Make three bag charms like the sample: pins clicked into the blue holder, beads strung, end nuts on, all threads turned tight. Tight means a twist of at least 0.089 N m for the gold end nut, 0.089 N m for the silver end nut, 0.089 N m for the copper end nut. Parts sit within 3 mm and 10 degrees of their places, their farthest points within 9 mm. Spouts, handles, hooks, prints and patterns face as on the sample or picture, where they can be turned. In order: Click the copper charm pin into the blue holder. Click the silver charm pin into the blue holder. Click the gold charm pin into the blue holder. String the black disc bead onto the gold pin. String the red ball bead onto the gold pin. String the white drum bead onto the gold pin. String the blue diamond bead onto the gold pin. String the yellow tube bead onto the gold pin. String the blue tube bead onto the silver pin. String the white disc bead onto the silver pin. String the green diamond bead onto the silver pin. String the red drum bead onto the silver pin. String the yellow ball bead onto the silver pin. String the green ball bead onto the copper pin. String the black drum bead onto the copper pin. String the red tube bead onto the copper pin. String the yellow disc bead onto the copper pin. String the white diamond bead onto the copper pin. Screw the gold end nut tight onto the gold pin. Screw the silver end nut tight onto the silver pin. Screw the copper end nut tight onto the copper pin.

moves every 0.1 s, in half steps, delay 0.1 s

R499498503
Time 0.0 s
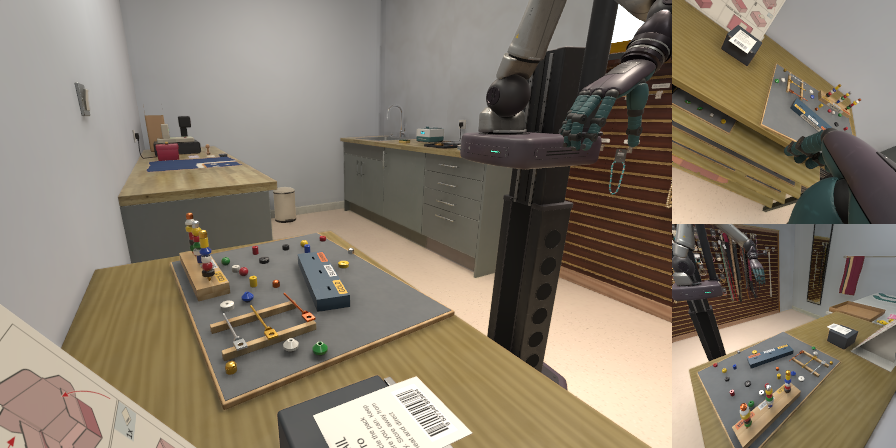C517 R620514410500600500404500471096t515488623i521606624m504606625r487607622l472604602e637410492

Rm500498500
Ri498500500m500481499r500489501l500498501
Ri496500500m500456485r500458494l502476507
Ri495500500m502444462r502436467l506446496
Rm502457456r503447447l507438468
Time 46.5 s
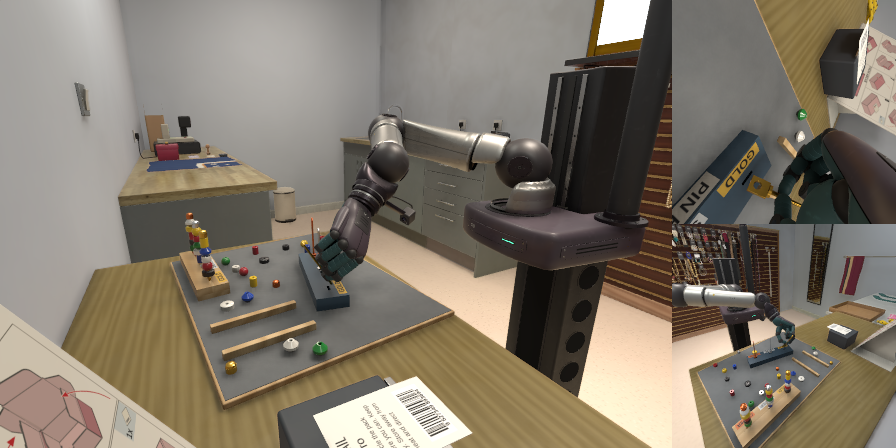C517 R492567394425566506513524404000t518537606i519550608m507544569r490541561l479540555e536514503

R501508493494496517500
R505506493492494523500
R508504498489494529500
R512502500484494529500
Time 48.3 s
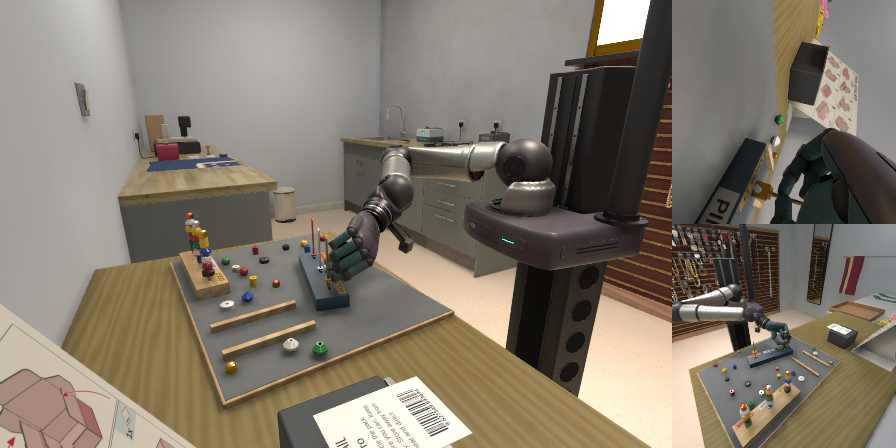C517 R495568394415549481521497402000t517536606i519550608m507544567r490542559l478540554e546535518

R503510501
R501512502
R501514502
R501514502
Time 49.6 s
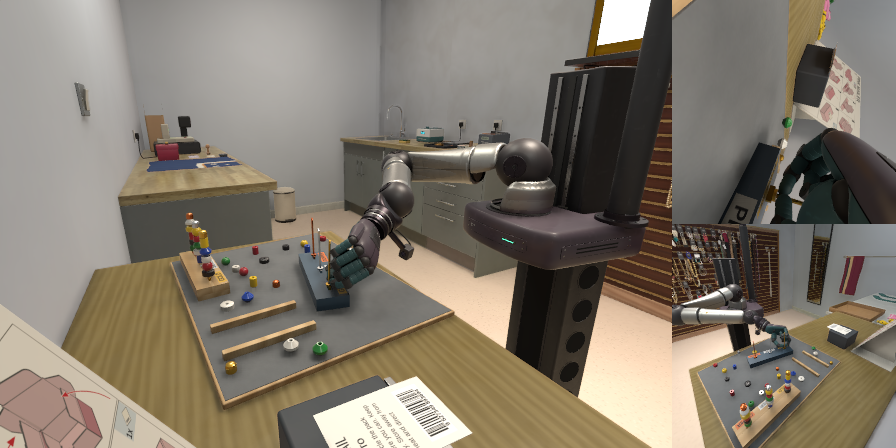C517 R495572395415549480521497402000t517536606i519551607m507544567r490542559l478540554e546540518

R500502500
R500498500
R500496500
hold
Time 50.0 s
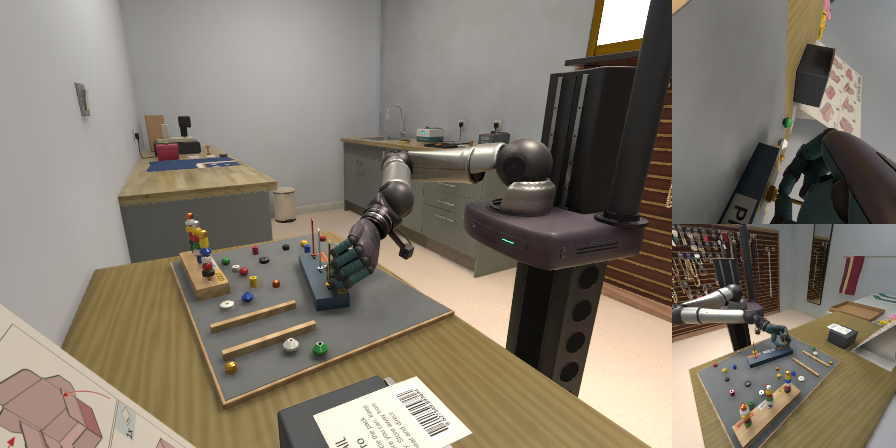C517 R495571395415550481521498402000t517536606i519550607m507544566r490542559l478540554e546539518

Ri501497499
Ri500497499m500500501
Rr500500501
Ri500497498l501500501
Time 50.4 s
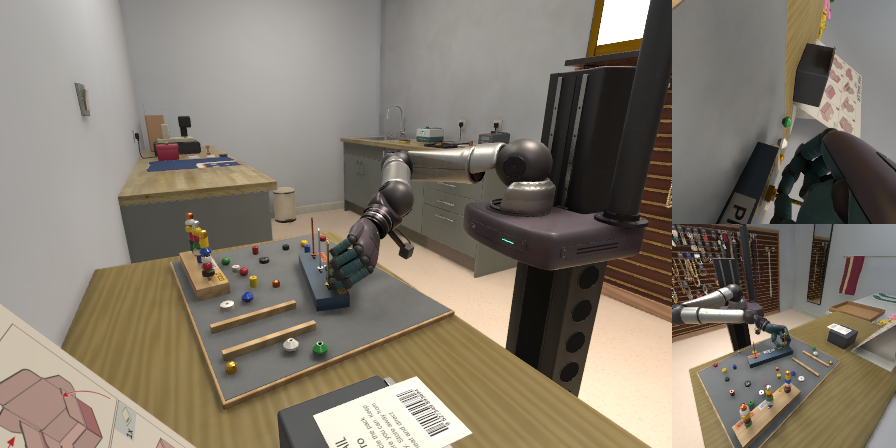C517 R495571395415550481521498402000t517536606i519550608m507544567r490542559l478540554e546539518

Rt500502499i500498498
R503496501t500501500i500499500r500500499l501500500
R505494502t500499500i500501500r500500499l500500499
R521480504t500496500i500503501
R537464509500502496500t500494501i500505500
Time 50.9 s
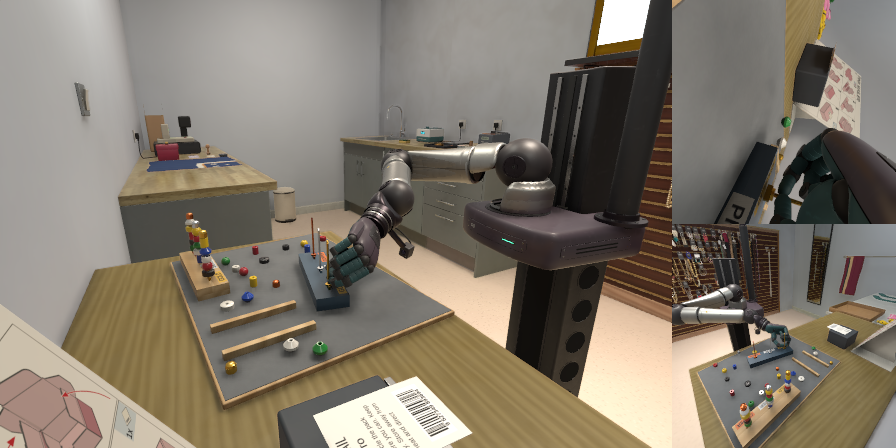C517 R495571395415549481521498402000t517536606i519551608m507544567r490542559l479540554e546538518

R553440521501508486500t499484500i498519500m500500502r500500502l500500502e511436515
R554422534503516473500t499486501i497521499m500499505r500499505l500500503
R527418552506522465500t499490500l500500503e530364517
R490424568505524460500m499500504r500498503e547362519
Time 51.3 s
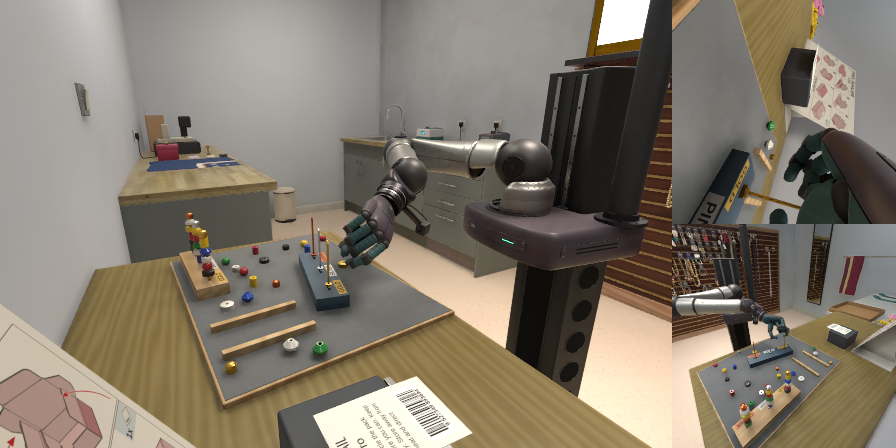C517 R503561399420558486515497401020t517521607i517570608m507544571r490541562l478540556e548529521

R449438577504524459500t500500499r500500502l500500502e553382516
R424450577503524460500m500500502r500500502e540420510
R410462573498524460500m500500501e519460501
R405470572498524460500e498494497
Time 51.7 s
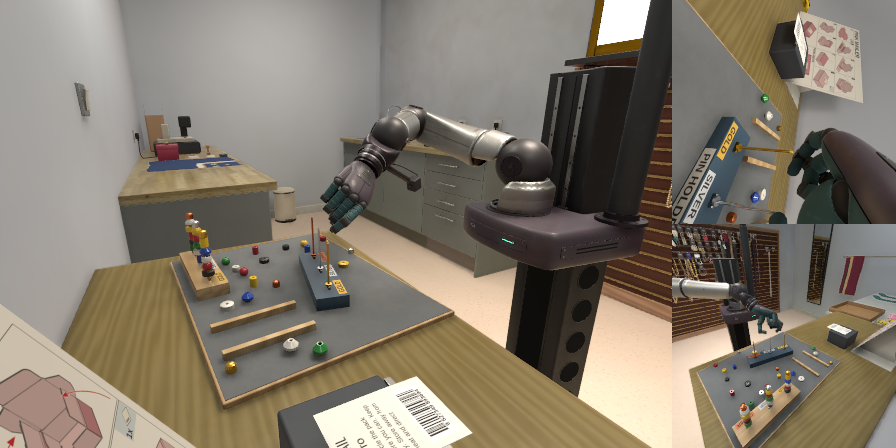C517 R495551413435576499499498400023t517520606i516574608m506544574r490540566l478540558e556508524

R402476571495524459500l501499501e483512491
R402480571495524459500e472518483
R401486569494524460500e464520477
R399494570495524462500e458520471
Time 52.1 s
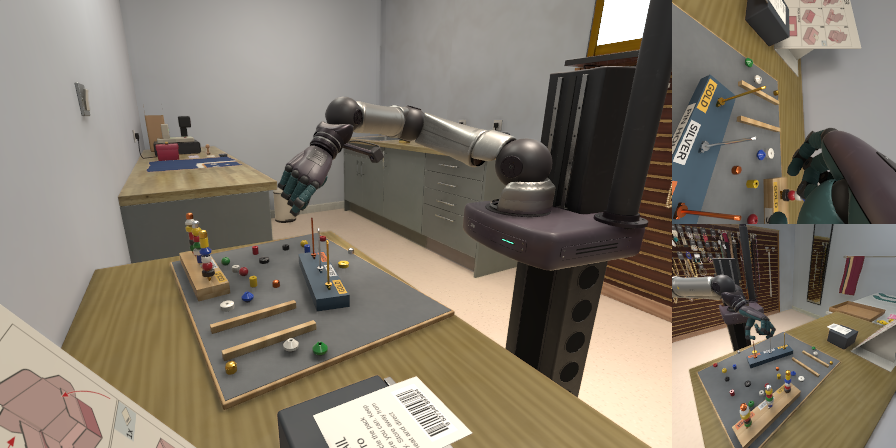C517 R478547425456590505484497401023t517520606i516574608m506544574r490540566l479539559e555508522

R403510568493524463500e457524469
R408532565492524461500e455532465
R428564552490524462500e456542467
R450592537488524463500e462552473
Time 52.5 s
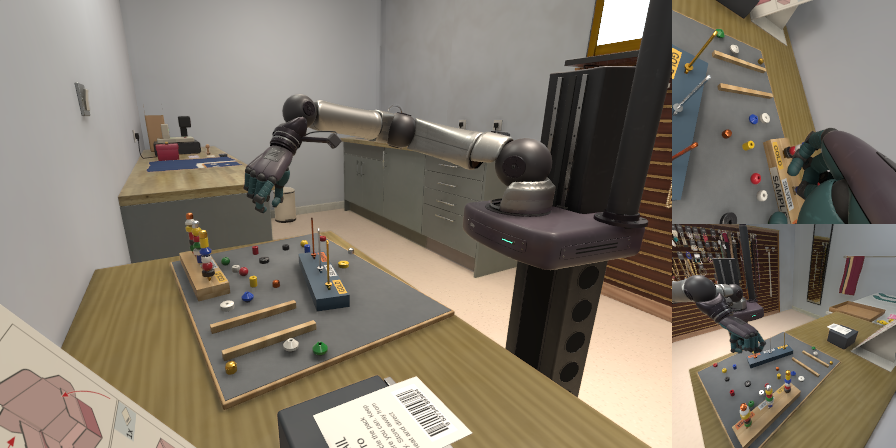C517 R462551437479598505469498405023t517520606i516574608m506544574r490540566l479539559e547512517

R474610519488524463500e473556481
R491612508488522466500e478562485
R498596501489518472500
R503572501491514480500
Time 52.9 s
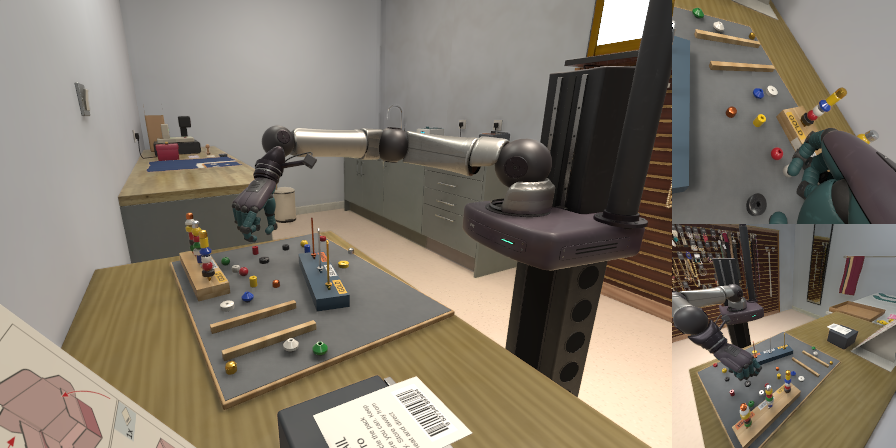C517 R458569440502600498456499410023t517520606i516574608m506544574r490540566l479539559e542522513

R503542501
R503518501497504495500
hold
R502498499500500500500
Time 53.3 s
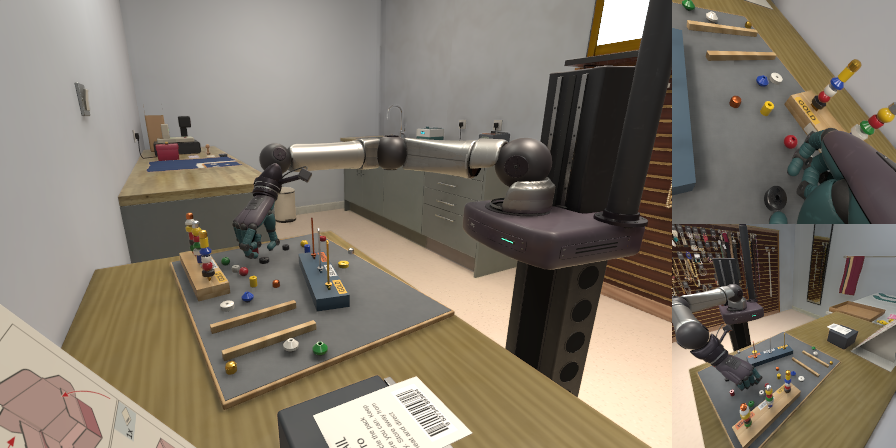C517 R458577441509599495452500412023t517520606i516574608m506544574r490540566l479539559e541528513

hold
hold
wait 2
R503498496
hold
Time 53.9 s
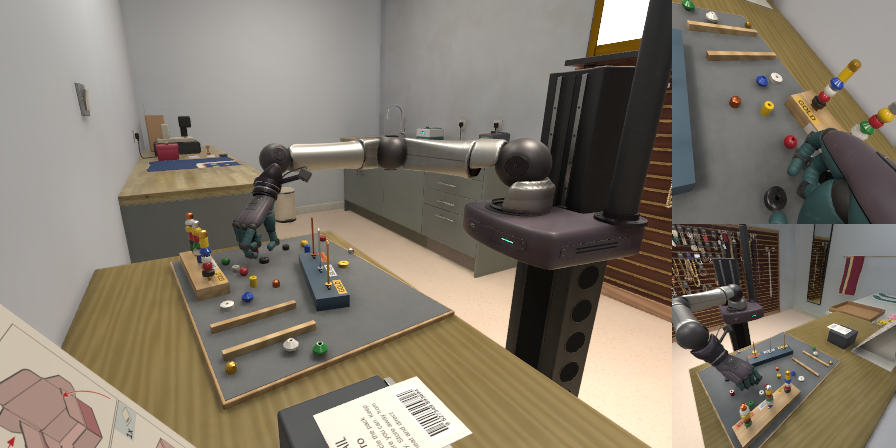C517 R458577440509599495452500412023t517520606i516574608m506544574r490540566l479539559e541528512

hold
hold
R501514502t501505500i501495500
R501526502
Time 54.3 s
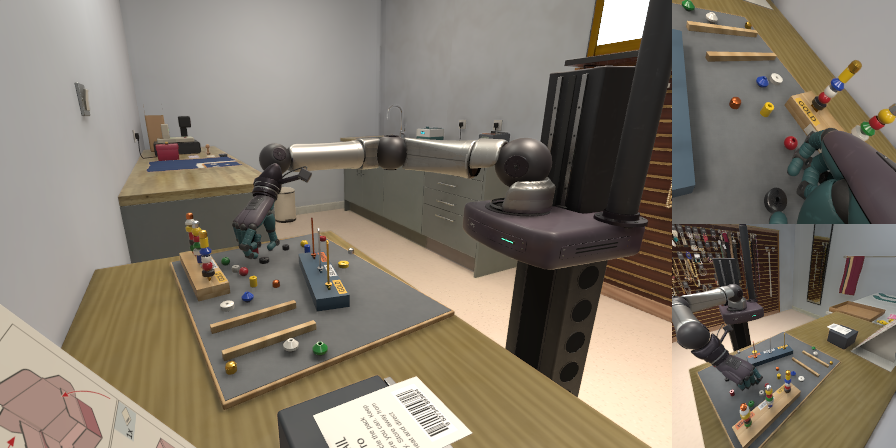C517 R458577440509599495452500412023t517520606i516574608m506544574r490540566l479539559e540527512

R501530502
R502520499t500502500i500495500
R502510499t500501500i500495500
Rt500501500i500495500
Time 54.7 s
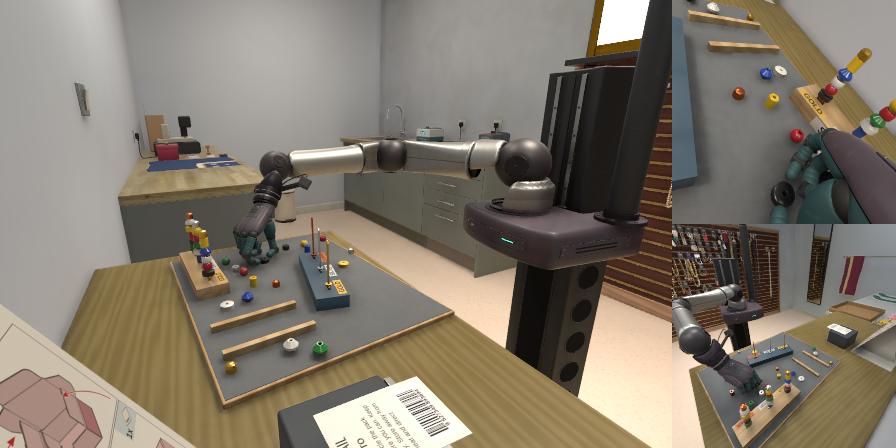C517 R458581440509599495452500412015t517526606i517567608m506544574r490540566l479539559e540529512

Rt500503500i501495500
Rt500503500i500495500
Rt500504500i500495500
Rt500500499i500499499
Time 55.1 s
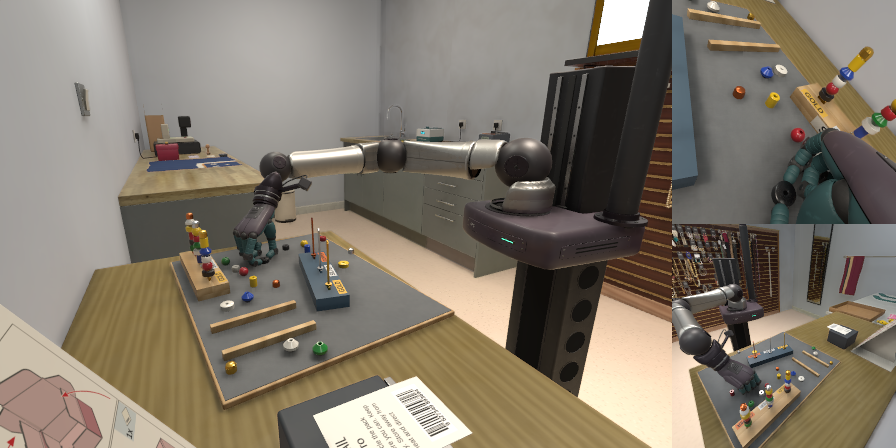C517 R458582440509599495452500412011t517528606i518563608m506544574r490540566l479539559e540530512

Rt500502499i500497498m500500498r500500497l500500498
Ri501497498m500500497
Rt501504499i501496498m500500497r500500497l501500497
R502494499m500500497r500500497
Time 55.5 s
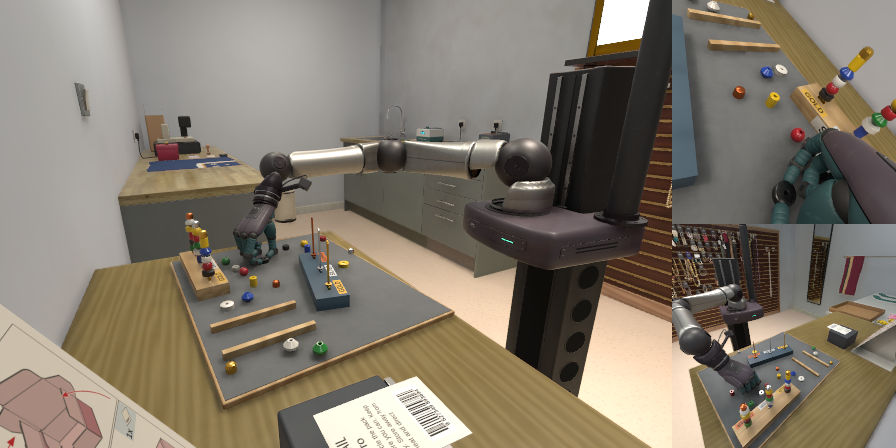C517 R458582440509599495452500412009t517529606i518562608m506544572r490540564l479539557e540530512

R503478498500502500500i500495499m500500497r500500497l501501498e500494500
R504454495500504500500t500503499m500500497r500500497l500500498e500484500
R516430484500512500500
R530416467500520500500i501495498m500500497r500501497l500500498
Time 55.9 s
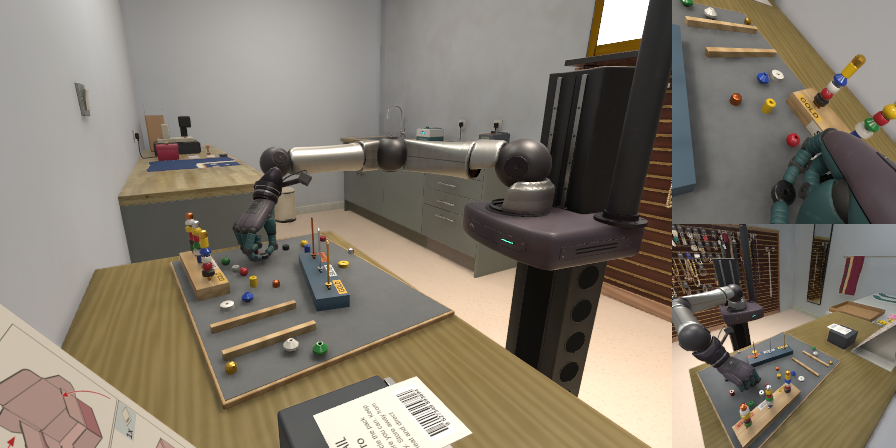C517 R458577440509599495451500413009t518529607i518563608m506544568r490540561l479540555e541529512

R549416448500526500500
R560424432500528500500e520420507
R570434420500528500500m500501498r499501499l500501499e518418499
R572440416500528500500e517412490
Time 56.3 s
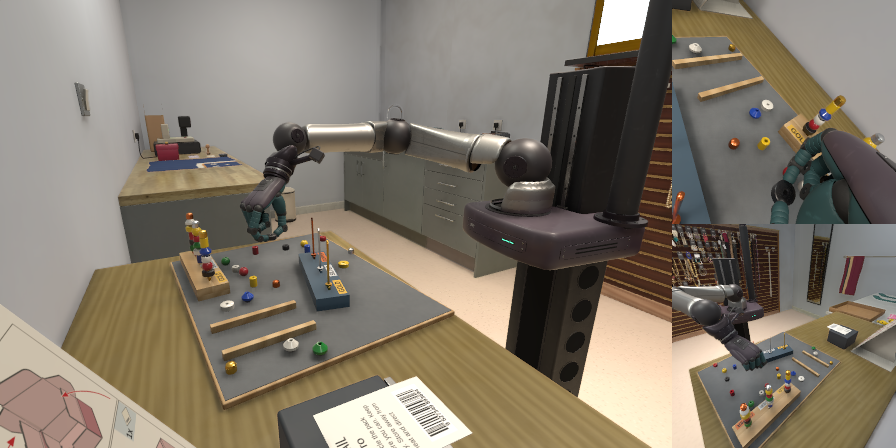C517 R466563431508599493438500421009t518529607i518563608m506544566r490541558l479540553e544516514

R573444413500528500500e516406480
R575444412500530500500e515402469
R575446412499530498500
R576448414497530499500
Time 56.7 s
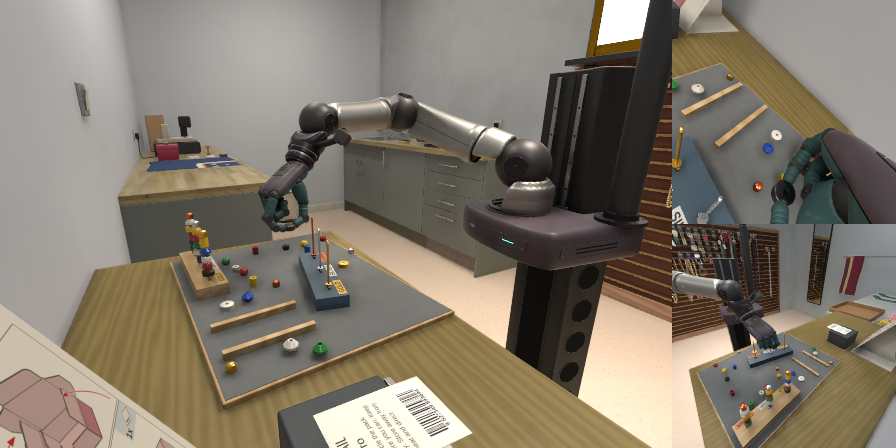C517 R478553415507600493425500433009t518529607i518563608m506545564r490542558l478541552e547500511

R574462415497528499500e515406441
R568478421500526500500e511418439
R552504441500522500500e504444445
R531524465500516500500
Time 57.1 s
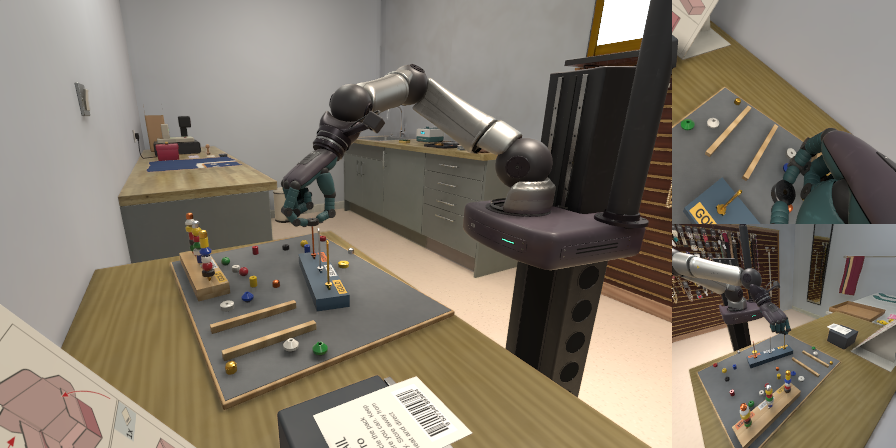C517 R491548401505599491415500447009t518529607i518563608m506545564r490542558l478541552e549483502

R515524485
hold
R503502501500502500500
hold
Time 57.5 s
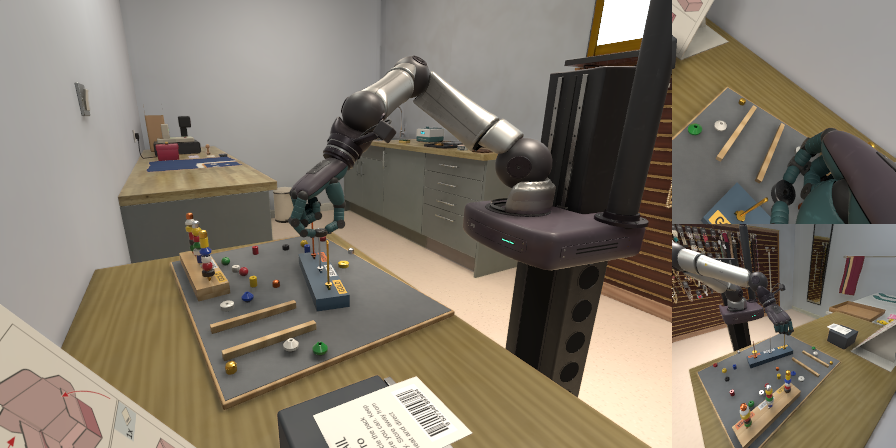C517 R493551397505599491413500451009t518529607i518563608m506545564r490542558l478541552e549479497

hold
R511502496
R521504493
R521506493
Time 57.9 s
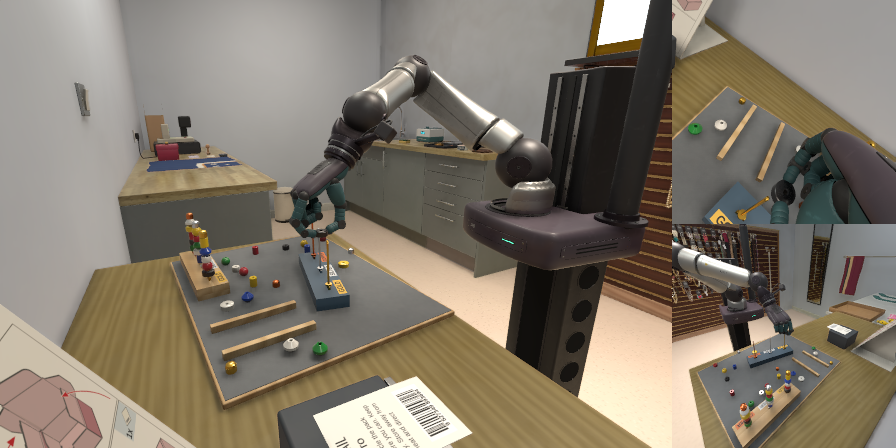C517 R493551397505599491412500452009t518529607i518563608m506545564r490542558l478541552e549479497

R513506495
R506506499
R504508500
R503512501
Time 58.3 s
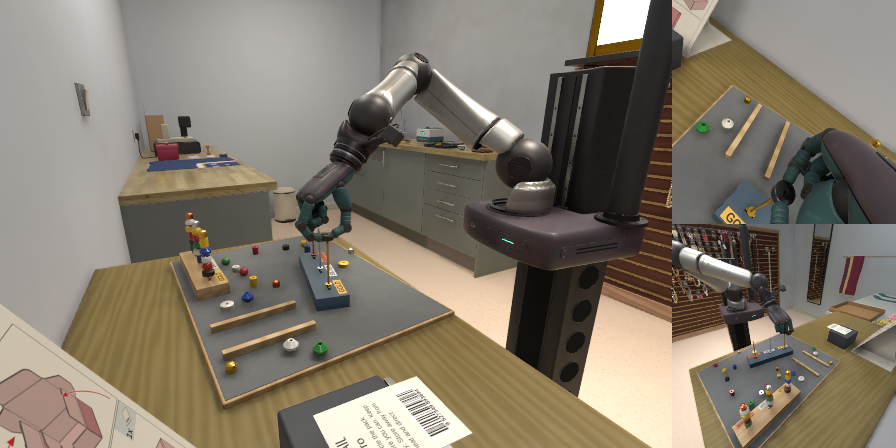C517 R496553396505599491412500452009t518529607i518563608m506545564r490542558l478541552e550477496

R503516501
R502532499e487514498
R503546501e482518496
R503558501
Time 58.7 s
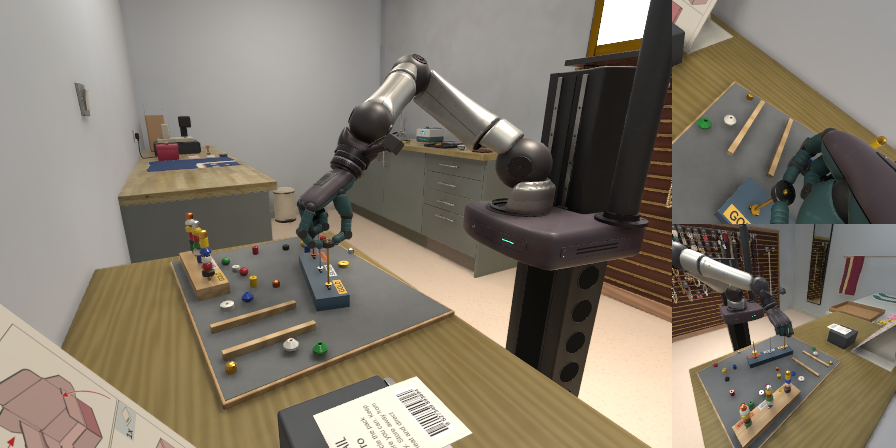C517 R496557396505599491412500452009t518529607i518563608m506545564r490542558l478541552e549478495

R501562502
R502562499
R502560499
R503546501
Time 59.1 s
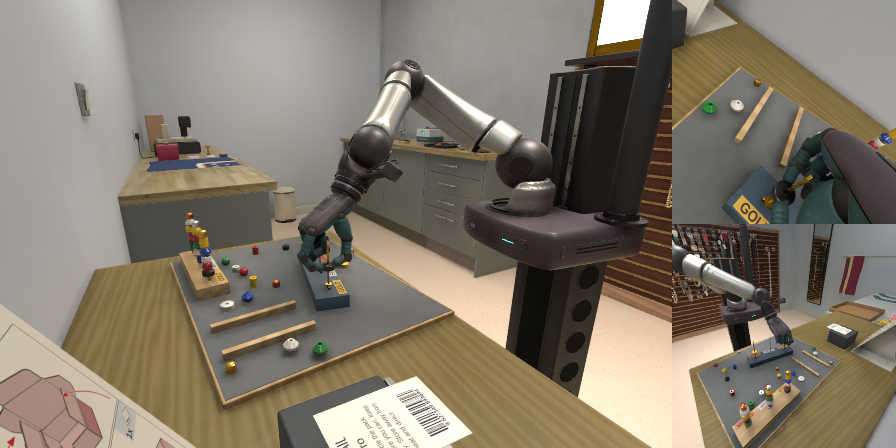C517 R496568396505599491412500452009t518529607i518563608m506545564r490542558l478541552e545482494

R503528501e486518496
R501512502
hold
hold
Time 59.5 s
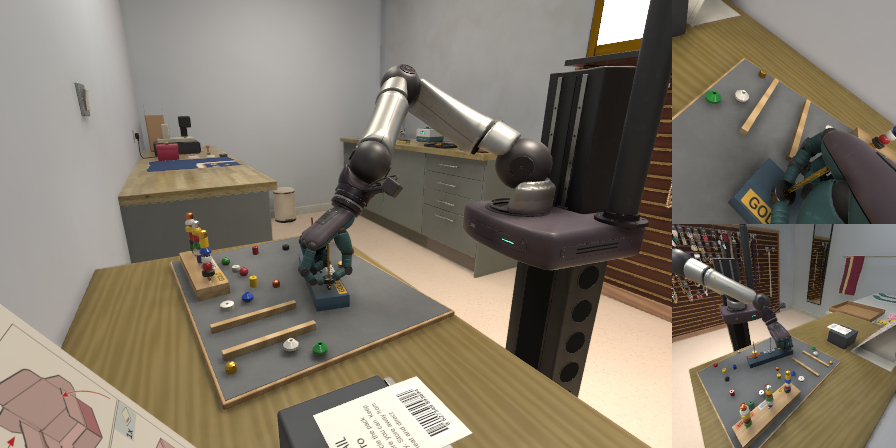C517 R496573396505599491412500452009t518529607i518563608m506545564r490542558l478541552e542484493

hold
R503498501t500502499i501496498
R503492501t500501499i500499499
R503470501t500499500i500501500
R501444502t500496500i500503500
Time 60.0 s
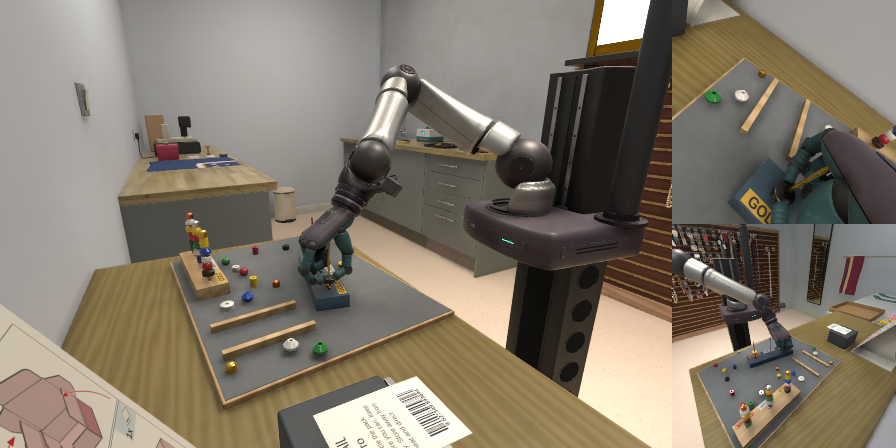C517 R496572396505599491412500452010t518529607i518563608m506545564r490542558l478541552e543484493

R501412502t500494502i500505500e532468512
R497394504500502500500t499491501i499509499m500499504r500500502l500499502e536468514
R480396513500512500500t499496499i499506499m500500506l501498503e534470511
R458416528500522500500m500500506r500499506l500499505
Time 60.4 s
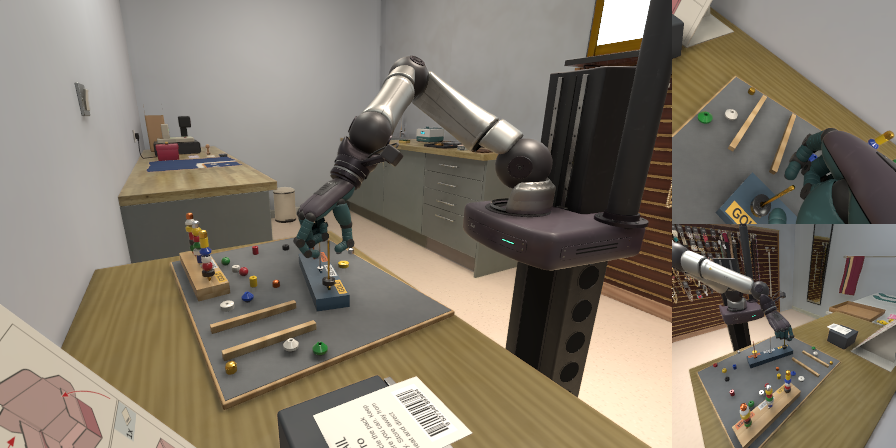C517 R496558397505599491412500453020t517522608i517570608m506544566r490541559l478540553e547479495

R430456544500532500500m500500506
R411494554500536500500r500499505l500500504
R402522559500538500500m500499503r500500502e481514490
R402532562500538500500r500500502e472522491
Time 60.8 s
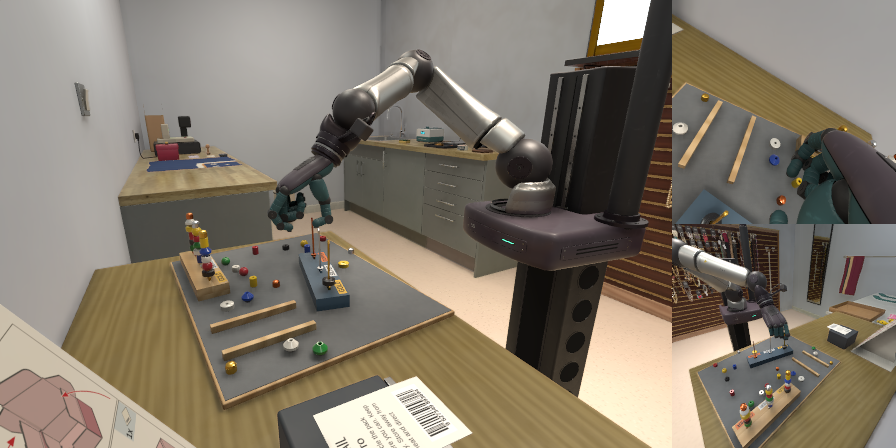C517 R483551404503599490405500470021t517522606i517572608m506544573r490540565l478539558e551476494

R402538562500540500500m500500501e468526488
R403542561501540502500e467528482
R407552559501538502500
R413560553501538502500
